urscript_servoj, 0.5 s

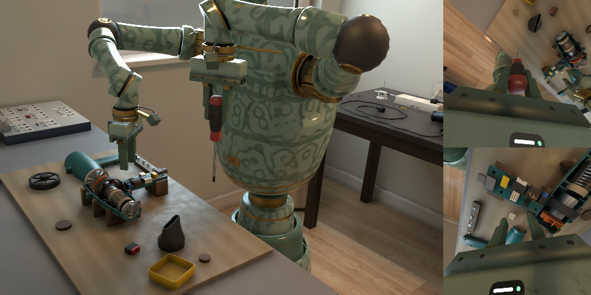R joints 109 27 -109 110 -113 87 -74, 442 -92 100, 0 0 -100, 76 65 0, 40. L joints 132 48 -95 128 155 -112 146, 359 176 291, 0 0 -100, 50 -86 0, 29. Torso joints 277. Base. Camera 926 902 586, -58 -72 -37, -79 61 4
servoj([1.9000, 0.4764, -1.9046, 1.9255, -1.9787, 1.5235, -1.2968]) # right
rq_move(162) # right
servoj([2.3109, 0.8353, -1.6663, 2.2273, 2.7041, -1.9523, 2.5455]) # left
rq_move(188) # left
set_torso([0.277])
set_base([0.000, 0.000, 0.0000])

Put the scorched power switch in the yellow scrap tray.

servoj([1.9360, 0.3325, -1.9349, 1.8301, -1.8962, 1.4701, -1.9296]) # right
servoj([2.3118, 0.8352, -1.6659, 2.2271, 2.7051, -1.9524, 2.5455]) # left
rq_move(252) # left
